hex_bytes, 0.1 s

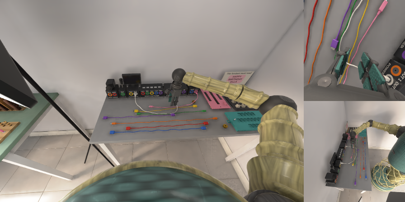R 160 574 567, -3 100 -1, -19 1 98, 35. Base. Camera 645, 0 71 71, 100 0 0

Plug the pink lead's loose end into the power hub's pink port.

8218017E580780275FAFF800800800
